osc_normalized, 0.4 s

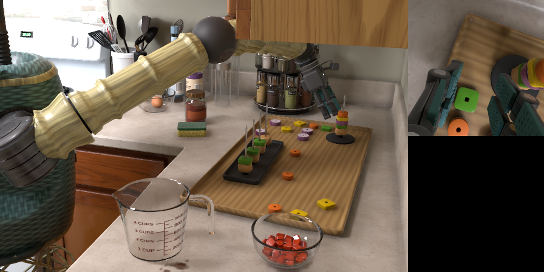R 1036 -27 995, 37 -34 -86, -67 -74 1, 43. Base. Camera 76 -1314 1490, 34 87 -36, 93 -37 0

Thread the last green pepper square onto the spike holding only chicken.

[0.016, 0.004, -0.214, 0.001, -0.001, -0.023, 0.24, 0.000, 0.000, 0.000]
